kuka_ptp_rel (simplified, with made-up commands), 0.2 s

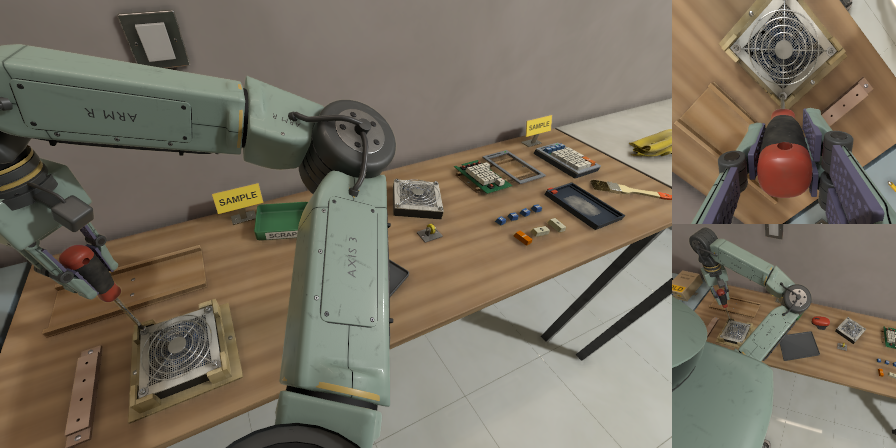R joints 31 107 -65 111 -65 106 -142, 583 192 207, 0 0 -100, -76 66 0, 31. Torso joints 606. Base. Head -20 44. Camera 233 -28 539, 68 -25 -70, -34 -94 0

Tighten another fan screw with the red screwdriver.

PTP_REL {A1 1.07, A2 2.64, A3 -2.13, A4 0.12, A5 1.44, A6 -3.07, A7 17.75}
GRIP(21.5)
